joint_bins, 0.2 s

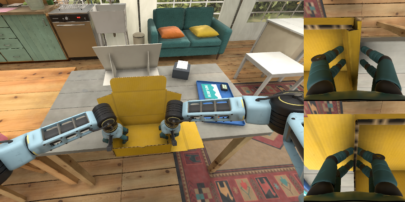R joints 81 36 -108 103 -114 67 165, 466 -122 802, 18 -1 -98, 1 100 -1, 0, tips 18 -7 131, 19 7 130, -19 8 131, -19 -7 131. L joints 57 38 -78 102 -124 83 152, 464 126 804, 14 0 -99, 3 100 0, 38, tips 19 22 131, 19 -32 131, -19 -29 131, -19 22 131. Torso joints 689. Base. Head -6 46. Camera 134 -8 1390, 69 -7 -72, -10 -99 0

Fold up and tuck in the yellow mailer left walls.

128 128 128 128 128 128 128 0 128 128 128 128 128 128 128 128 128 128 128 128 128 128 128 128 128 128 128 79 128 126 128 128 128 128 128 128 128 128 126 128 128 128 128 128 128 128
